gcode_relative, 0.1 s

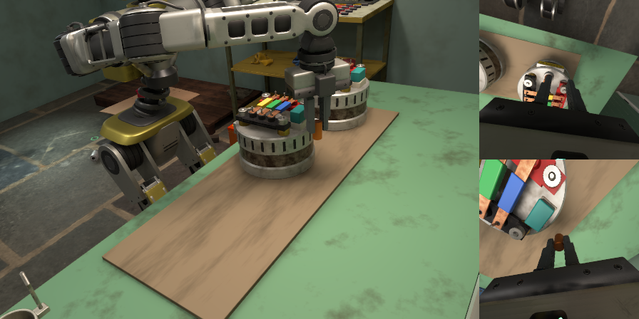R 550 -56 975, 0 0 -100, 60 80 0, 18. L 360 246 1032, 0 0 -100, -2 100 0, 29. Base. Camera 890 -689 1338, -56 64 -52, 79 61 -10

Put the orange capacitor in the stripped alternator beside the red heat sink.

T1 G91 G1 X-7.6 Y0.5 Z19.3 A0.0 B0.0 C0.0 S0.4
